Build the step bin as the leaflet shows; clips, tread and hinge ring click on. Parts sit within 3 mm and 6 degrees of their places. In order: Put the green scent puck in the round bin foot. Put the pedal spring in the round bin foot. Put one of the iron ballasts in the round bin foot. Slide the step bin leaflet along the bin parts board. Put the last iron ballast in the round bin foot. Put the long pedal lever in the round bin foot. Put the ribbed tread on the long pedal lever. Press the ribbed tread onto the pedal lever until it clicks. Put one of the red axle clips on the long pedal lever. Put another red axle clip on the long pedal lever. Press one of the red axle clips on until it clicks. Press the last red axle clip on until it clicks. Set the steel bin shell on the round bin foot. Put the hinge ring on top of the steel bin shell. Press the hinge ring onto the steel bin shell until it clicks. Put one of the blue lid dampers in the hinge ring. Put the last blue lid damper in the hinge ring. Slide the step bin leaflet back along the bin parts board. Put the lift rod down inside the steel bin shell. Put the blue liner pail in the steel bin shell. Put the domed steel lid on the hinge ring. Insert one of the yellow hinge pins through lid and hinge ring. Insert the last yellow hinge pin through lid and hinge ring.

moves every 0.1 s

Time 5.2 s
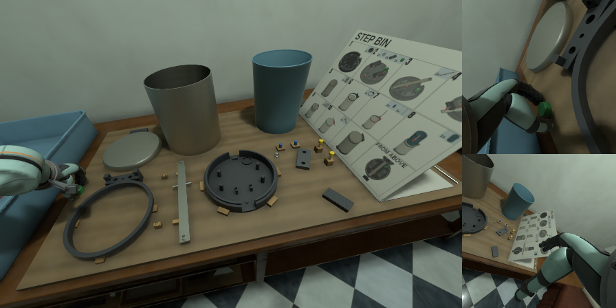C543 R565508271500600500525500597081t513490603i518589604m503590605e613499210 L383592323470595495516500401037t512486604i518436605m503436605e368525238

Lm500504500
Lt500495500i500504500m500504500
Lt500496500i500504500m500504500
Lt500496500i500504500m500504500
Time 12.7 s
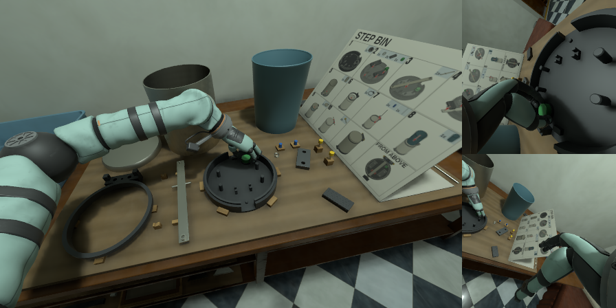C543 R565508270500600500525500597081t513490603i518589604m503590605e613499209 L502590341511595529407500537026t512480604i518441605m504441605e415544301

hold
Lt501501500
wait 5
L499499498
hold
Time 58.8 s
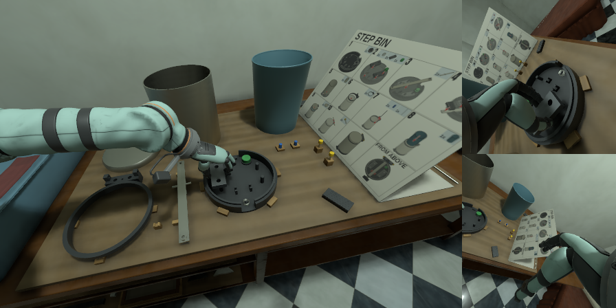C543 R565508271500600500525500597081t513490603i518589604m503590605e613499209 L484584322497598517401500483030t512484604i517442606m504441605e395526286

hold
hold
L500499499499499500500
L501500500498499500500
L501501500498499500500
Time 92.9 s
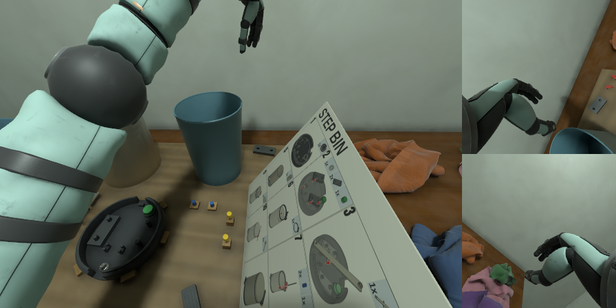C541 R652516267513587548523450584030t513518604i518561605m503561605e611517165 L508518365484598508456500410048t512490604i518430605m504430605e460515297

B497504498
B497504498
L497498497 B500500500
L490491495
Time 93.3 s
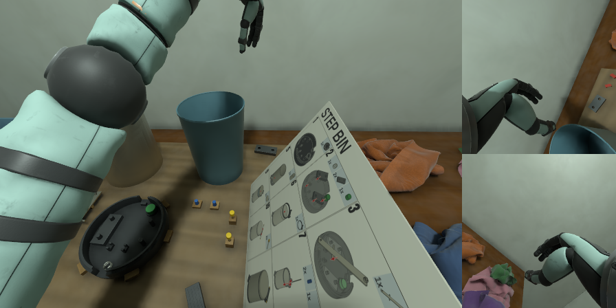C541 R652515267513586548523450583030t513518604i518561605m503561605e612517166 L508518365484598508456500410048t512490604i518430605m504430605e460515298

L482482493
L466484491500499500500
L451492489500498500500
L445499493500497500500
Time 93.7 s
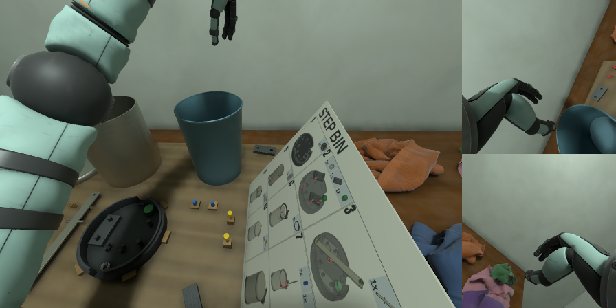C541 R652516267513587548523450583030t513518604i518561605m503561605e611517165 L491513361484598508458501409048t512490604i518430605m504430605e446516300

L446503497499496499500
L448505500499496500500
L449505501500496500500
L448505501500496500500
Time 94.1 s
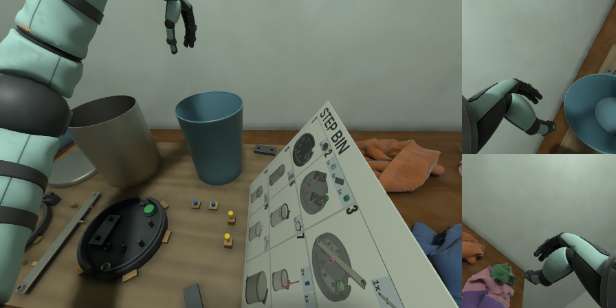C541 R653516267513587548523450584030t513518604i518561605m503561605e612517165 L468515362484598507464501407048t512490604i518430605m504430605e427521301

L447505502499496500500
L448506504499495500500
L450508507500494500500
L462510515500493501500
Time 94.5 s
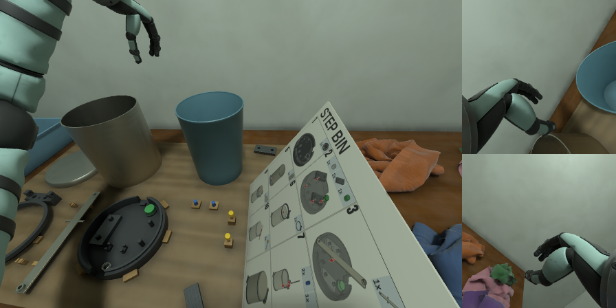C541 R653516267513587548523450584030t513518604i518561605m503561605e612517165 L446519365484599506471501404048t512490604i518430605m504430605e413525299

L478512523500493501500
L495511523500494500500
L506509519500495500500
L507504510
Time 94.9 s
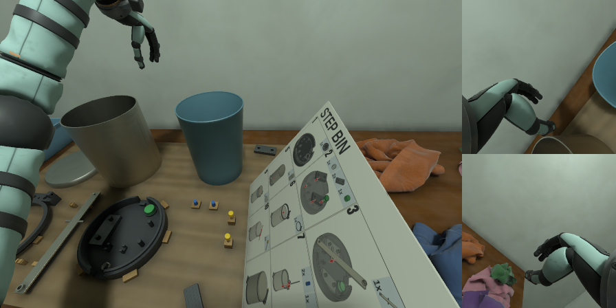C541 R653516267513587548523450584030t513518604i518561605m503561605e612517165 L445524374483599503479500402048t512490604i518430605m504430605e417526300

L503500502
hold
hold
hold
hold
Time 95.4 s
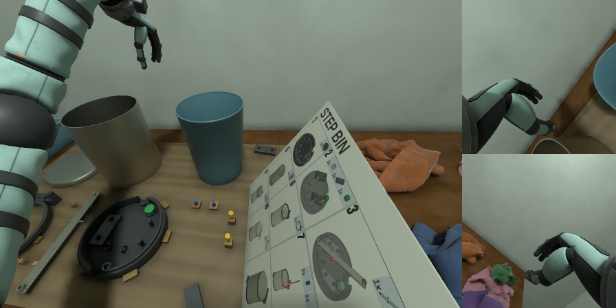C541 R653516267513587548523450584030t513518604i518561605m503561605e612517165 L445524375483598504479500402048t512490604i518430605m504430605e418526301

B500498499
B497489496
B493477491
B488465486
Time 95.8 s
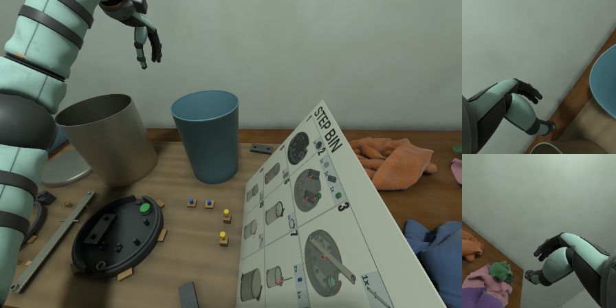C541 R653515266514587548523450584030t513518604i518561605m503561605e615517162 L445525375484599503479500402048t512490604i518430605m504430605e422526299

B485455481
B482448478
B481444477
L498500499500499500500 B482445477
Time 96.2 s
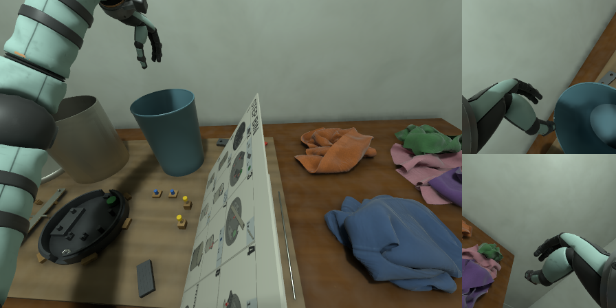C541 R653516266513587548523450583030t513518604i518561605m503561605e614517162 L445524374483598504479500402048t512490604i518430605m504430605e422526299

B483449479
B485455481
B488464485
B492477490
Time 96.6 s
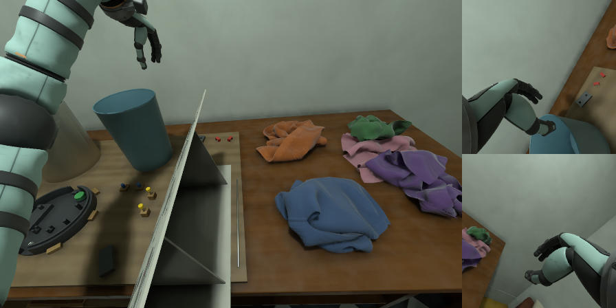C540 R652516267513587548523450583030t513518604i518561605m503561605e610517166 L445524375483598504480500402048t512490604i518430605m504430605e417526302

B497490496
hold
hold
hold
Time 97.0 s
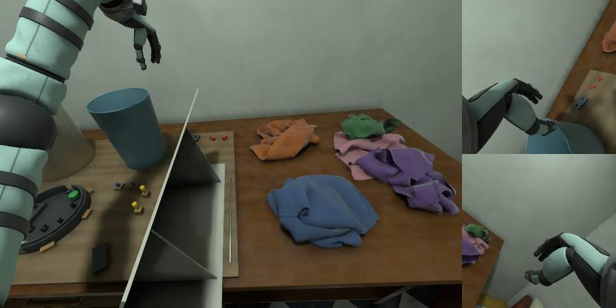C541 R652515267513587548523450584030t513518604i518561605m503561605e612517165 L445525375483599503480500402048t512490604i518430605m504430605e419526300

hold
hold
hold
hold
